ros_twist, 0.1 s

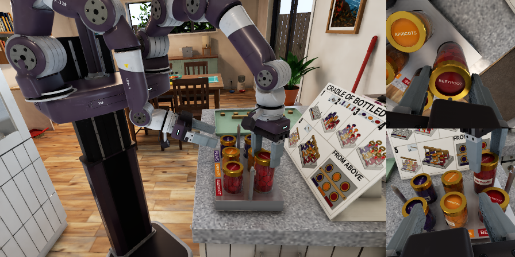R 398 117 178, 69 62 -39, 67 -74 0, 80. L 563 145 150, 1 0 -100, 95 -30 1, 56. Base. Camera 760 -334 480, -63 65 -43, 73 68 -6

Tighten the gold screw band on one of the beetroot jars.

right_twist: {linear: {x: 0.067, y: -0.004, z: 0.001}, angular: {x: 0.00, y: 0.01, z: -0.09}}
right_gripper: {position: 0.080}
left_twist: {linear: {x: -0.005, y: -0.007, z: 0.145}, angular: {x: 0.02, y: 0.05, z: 1.84}}
left_gripper: {position: 0.045}
cmd_vel: {linear: {x: 0.000, y: 0.000}, angular: {z: 0.00}}
